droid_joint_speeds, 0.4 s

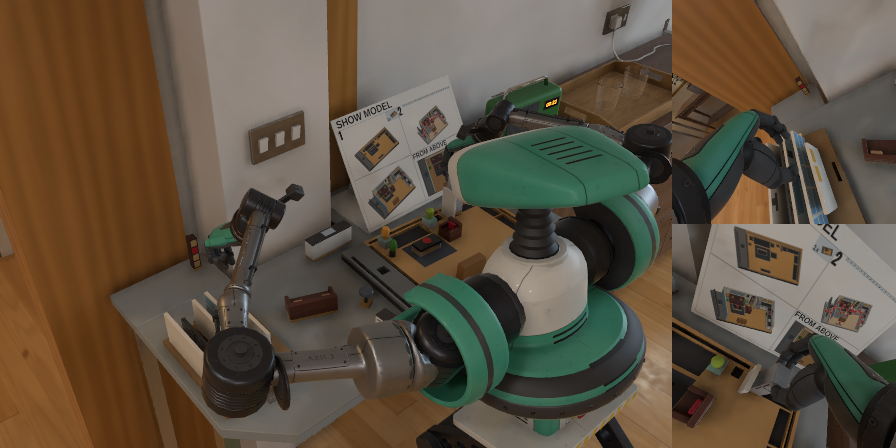R joints 117 77 -110 96 85 -56 27, 559 -394 115, -10 11 -99, 99 -6 -10, 29, tips 15 24 124, 24 67 126, 6 68 125, -10 42 56, -22 41 51. L joints 124 72 -102 118 71 -76 59, 524 280 204, 0 0 -100, -98 -18 0, 42, tips 15 -18 124, 24 -75 125, 6 -75 125, -10 -40 66, -21 -39 60. Torso joints 202. Base. Camera -405 777 1070, 63 -50 -59, -63 -77 -1

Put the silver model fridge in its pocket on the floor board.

[0.00, 0.13, -0.04, 0.45, -0.70, 0.02, 0.50, 0.85, 0.000, 0.000, 0.000, 0.000, 0.000, 0.000, 0.000, 0.000, 0.000, 0.000, 0.000, 0.000, 0.000, 0.000, 0.000, 0.00, 0.00, 0.00, 0.00, 0.00, 0.00, 0.00, 0.56, 0.000, 0.000, 0.000, 0.000, 0.000, 0.000, 0.000, 0.000, 0.000, 0.000, 0.000, 0.000, 0.000, 0.000, 0.000, 0.000, 0.000, 0.000, 0.000]
